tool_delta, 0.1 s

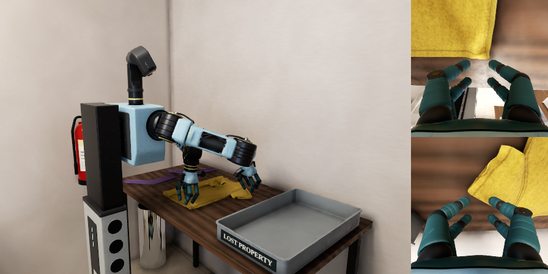R 226 507 1342, 19 96 21, -65 -4 76, 30, tips 19 -23 131, 19 23 131, -19 23 131, -19 -23 131. L -86 511 1195, -14 99 -6, 63 4 -77, 30, tips 19 23 131, 19 -23 131, -19 -23 131, -19 23 131. Base. Camera 562, 0 18 98, 100 0 0

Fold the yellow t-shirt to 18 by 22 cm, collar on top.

R503488504504501500501i500500500m500500500r500500500 L501509503495500500501t500500500m500500500r500500500 B500500500
